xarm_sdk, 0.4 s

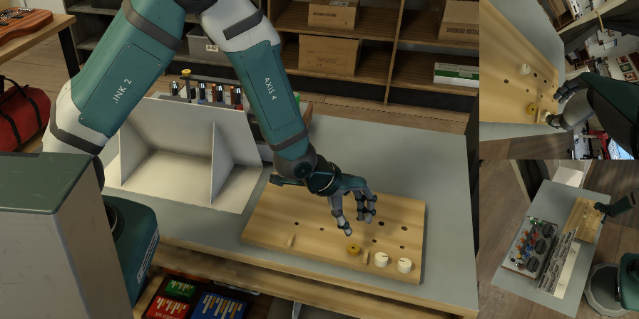R 273 -460 106, -19 -31 -93, 75 -65 7, 36, tips 15 22 124, 24 72 125, 6 72 125. Base. Camera -436 -345 767, 80 13 -59, 14 -99 -3
arm.set_servo_cartesian([273.2, -460.4, 105.9, 176.0, 20.9, 47.6])
arm.set_gripper_position(316)
arm.move_thumb(15.1, 21.6, 124.2)
arm.move_index(24.2, 72.4, 125.1)
arm.move_middle(6.3, 72.3, 125.2)
base.move(0.0, 0.0, 0.0)

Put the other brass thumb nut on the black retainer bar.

arm.set_servo_cartesian([273.0, -460.2, 58.7, 176.0, 20.9, 47.6])
arm.set_gripper_position(319)
arm.move_thumb(15.2, 21.4, 124.2)
arm.move_index(24.2, 72.5, 125.0)
arm.move_middle(6.3, 72.4, 125.1)
